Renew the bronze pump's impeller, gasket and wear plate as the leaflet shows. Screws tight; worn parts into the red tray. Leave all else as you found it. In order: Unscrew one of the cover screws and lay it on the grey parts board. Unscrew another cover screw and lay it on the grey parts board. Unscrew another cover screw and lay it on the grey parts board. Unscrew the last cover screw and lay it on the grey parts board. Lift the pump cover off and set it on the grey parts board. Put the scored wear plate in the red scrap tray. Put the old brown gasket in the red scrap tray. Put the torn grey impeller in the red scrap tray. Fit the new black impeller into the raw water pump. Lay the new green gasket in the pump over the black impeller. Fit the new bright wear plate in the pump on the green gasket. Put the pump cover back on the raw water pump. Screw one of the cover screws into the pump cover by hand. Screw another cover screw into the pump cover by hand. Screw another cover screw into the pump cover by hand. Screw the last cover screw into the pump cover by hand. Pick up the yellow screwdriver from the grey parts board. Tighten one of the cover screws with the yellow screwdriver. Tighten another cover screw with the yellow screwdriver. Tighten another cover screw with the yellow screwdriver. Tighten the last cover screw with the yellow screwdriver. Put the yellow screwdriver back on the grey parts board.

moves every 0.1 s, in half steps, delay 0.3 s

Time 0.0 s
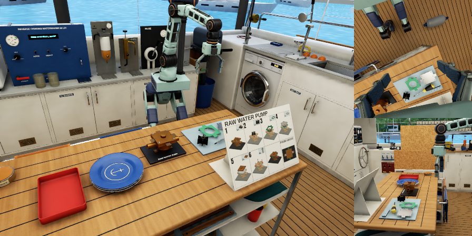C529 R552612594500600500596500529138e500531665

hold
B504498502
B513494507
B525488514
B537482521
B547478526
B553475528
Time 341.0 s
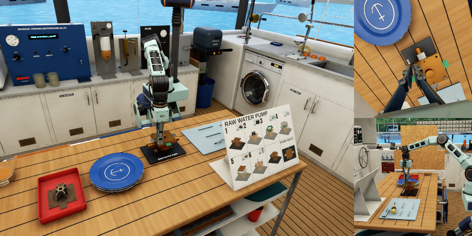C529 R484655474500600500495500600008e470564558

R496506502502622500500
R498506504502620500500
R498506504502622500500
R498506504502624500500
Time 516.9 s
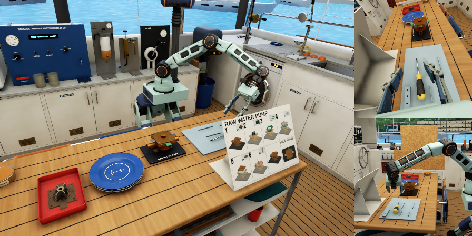C529 R579643524442567454438500579070e554568607

hold
hold
hold
hold
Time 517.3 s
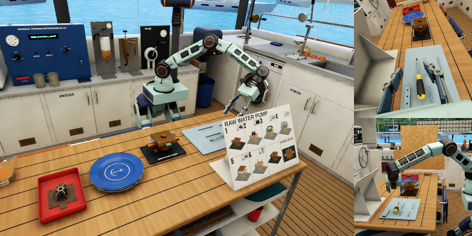C529 R579643524442567454438500579070e554568607

hold
hold
hold
hold
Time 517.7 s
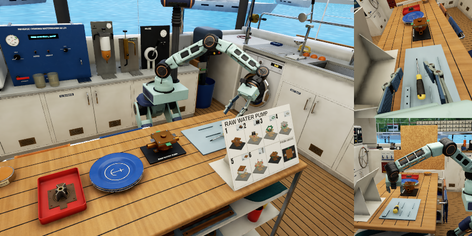C529 R579643524442567454438500579070e554568607

done
